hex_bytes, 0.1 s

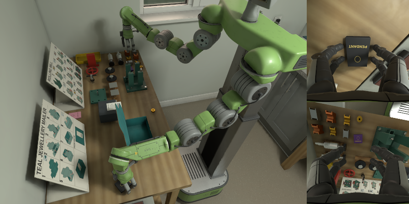R -153 829 1332, 0 100 0, 43 0 -90, 65, tips 18 -41 147, 18 40 146, -18 40 146, -18 -40 146. L -103 1016 416, 1 100 0, 68 -1 -74, 71, tips 18 43 147, 18 -43 147, -18 -43 146, -18 43 147. Base. Camera 1893, 3 72 69, 100 -4 0

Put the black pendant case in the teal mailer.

8008008008008008007C48008008008008008008008008008008008008008008008008008006F8800800800800800800800800800800800800800800800
